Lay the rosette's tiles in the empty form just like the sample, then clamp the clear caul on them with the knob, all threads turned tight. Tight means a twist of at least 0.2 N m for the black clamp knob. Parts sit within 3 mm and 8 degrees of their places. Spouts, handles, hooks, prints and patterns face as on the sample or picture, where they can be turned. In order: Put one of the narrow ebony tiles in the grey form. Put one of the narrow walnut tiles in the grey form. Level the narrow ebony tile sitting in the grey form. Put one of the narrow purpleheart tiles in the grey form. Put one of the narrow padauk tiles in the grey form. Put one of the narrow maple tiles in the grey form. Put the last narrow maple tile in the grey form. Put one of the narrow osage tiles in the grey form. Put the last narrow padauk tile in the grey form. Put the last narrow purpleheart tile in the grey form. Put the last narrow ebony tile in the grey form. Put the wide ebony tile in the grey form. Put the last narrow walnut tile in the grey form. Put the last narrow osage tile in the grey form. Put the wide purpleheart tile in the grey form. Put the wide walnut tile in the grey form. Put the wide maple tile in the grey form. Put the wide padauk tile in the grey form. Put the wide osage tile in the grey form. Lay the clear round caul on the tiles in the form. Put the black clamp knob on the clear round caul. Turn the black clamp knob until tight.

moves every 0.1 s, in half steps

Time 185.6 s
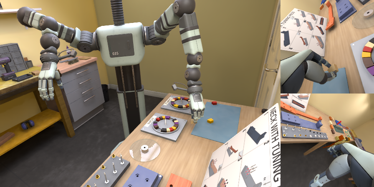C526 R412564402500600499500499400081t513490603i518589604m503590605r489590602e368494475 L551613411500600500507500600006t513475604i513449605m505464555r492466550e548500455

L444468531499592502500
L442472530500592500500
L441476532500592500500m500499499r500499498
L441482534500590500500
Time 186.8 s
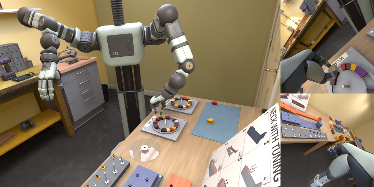C526 R412564402500600500500500400081t513490603i518589604m503590605r489590602e368494475 L512615431500600500589500455007t513475604i513449605m505463553r491465547e529507447

L470548519500530500500
L486530510500508500500
L498512506
hold
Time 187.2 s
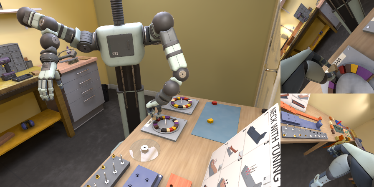C526 R412564402500600499500499400081t513490603i518589604m503590605r489590602e368494475 L509621432501600501585500448007t513475604i513449605m505463553r491465547e524513445

hold
hold
hold
hold
hold
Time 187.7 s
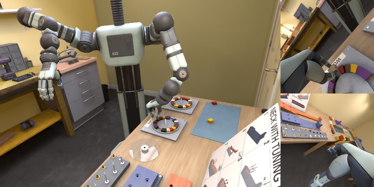C526 R412564402500600500500500400081t513490603i518589604m503590605r489590602e368494475 L509621432501600501586500448007t513475604i513449605m505463553r491465547e524513445

L503500503
hold
hold
hold
L498506499504498506500
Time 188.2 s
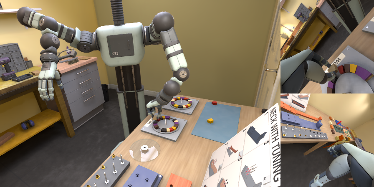C526 R412564402500600500500500400081t513490603i518589604m503590605r489590602e368494475 L509621432501600501586500448007t513475604i513449605m505463553r491465547e524514444

L496514499508498514500
L500518500509498516500
L504514500508498514500
L510508497
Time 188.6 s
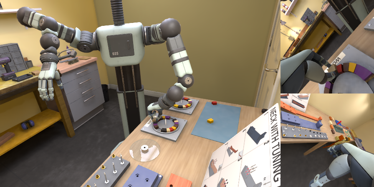C526 R412564402500600500500500400081t513490603i518589604m503590605r489590602e368494475 L509624432491599507586511450007t513475604i513449605m505463553r491465547e532521443

L510504497
L509500499500502500500
L507500498498502499500
L502502501495502492500
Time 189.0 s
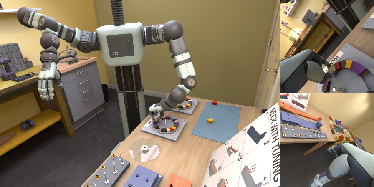C526 R412564402500600499500499400081t513490603i518589604m503590605r489590602e368494475 L511625431490599507586512450007t513475604i513449605m505463553r491465547e534523443

L498504506491500484500
L496504505491500484500
L498504506493500489500
L499502504
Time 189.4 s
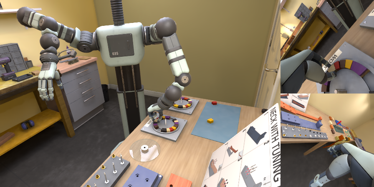C526 R412564402500600500500500400081t513490603i518589604m503590605r489590602e368494475 L510626431500600502586501449006t513475604i513449605m505463553r491465547e526519443

hold
hold
Lt501493498i501507498
Lt500501500i500501500
Li500499500
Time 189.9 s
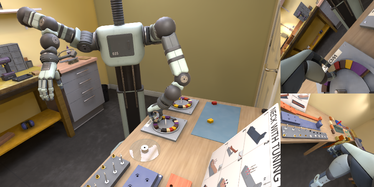C526 R412564402500600500500500400081t513490603i518589604m503590605r489590602e368494475 L510626431501600501586500449008t513477604i513449605m505463553r491465547e526518443

hold
Lt500500499i500498500
Lt500501500
Lt500505500i499494500
Lt500506500i499490500m500501504r500501504
Lt500504500i500490500r500502505
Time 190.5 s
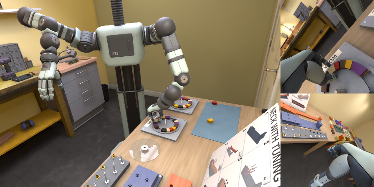C526 R412564402500600500500500400081t513490603i518589604m503590605r489590602e368494475 L510626431501600501586500449016t513481604i512441605m505463555r492465549e526519443

Lt500504500i500495500m500502504r500501506
L502498501i501500500m500500505r500501505
L502496501i500502500m500500505r500500503
L505488504m500499504r500500502
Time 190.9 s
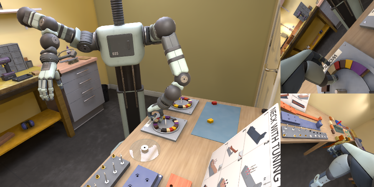C526 R412564402500600500500500400081t513490603i518589604m503590605r489590602e368494475 L510625431501600501586500449019t513483604i513440605m505464561r492466555e526518443

L508478507500496500500t500498500
L531472516498478499500
L564476528500450500500
L590482539499430502500
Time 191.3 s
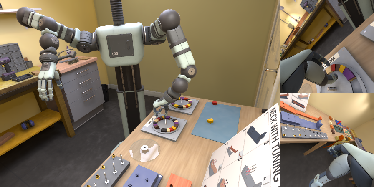C526 R411564402500600500500500400081t513490603i518589604m503590605r489590602e368494475 L519620435501600501596500472017t513482604i513440605m505464562r492466555e531512445

L599490543499422502500
L601492544499422502500
L601494544500424500500
L599496543500428500500
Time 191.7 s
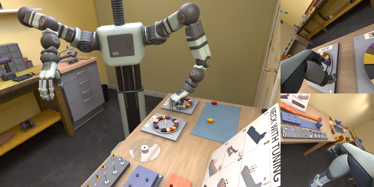C526 R412564402500600500500500400081t513490603i518589604m503590605r489590602e368494475 L541619444500600501596500528017t513481604i513440605m505464562r492466555e552508453

L597498542500428500500
L597498542500428500500
L599500543500430500500
L599502543500430500500
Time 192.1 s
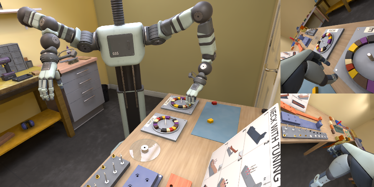C526 R412564402500600500500500400081t513490603i518589604m503590605r489590602e368494475 L562619453499600500569501573017t513481604i513440605m505464562r492466555e571508466

L599502543501430498500
L599504543501432498500
L597504542498432499500
L597506542498434499500
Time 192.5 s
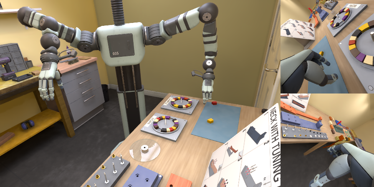C526 R412564402500600500500500400081t513490603i518589604m503590605r489590602e368494475 L583620462499600500524500597017t513481604i513440605m505464562r492466555e582509479

L594510541501436498500
L579512535501450498500
L557510525501472498500
L532506516500488500500
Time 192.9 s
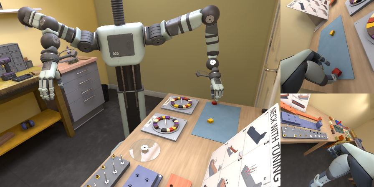C526 R412563402500600499500499400081t513490603i518589604m503590605r489590602e368494475 L598623469500600500494500600017t513481604i513440605m505464562r492466555e587512486

hold
hold
hold
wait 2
L497498503
